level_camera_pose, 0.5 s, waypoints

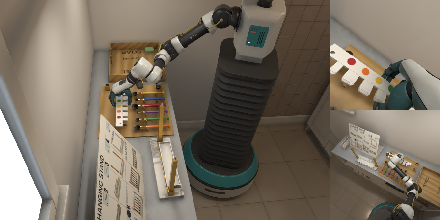R -161 931 1043, 0 100 0, -99 0 -13, 51, tips 15 11 124, 23 77 126, 6 77 126, -10 40 59, -21 40 53. Base. Camera 1016, 4 68 73, 100 -6 0
R460733511500600500401500487051t500500500i500500500m500500500r500500500l500500500 B500500500

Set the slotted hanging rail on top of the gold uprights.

R472711490501600500401501488037t500514499i499493499m500492498r500500499l500501499 B500500501
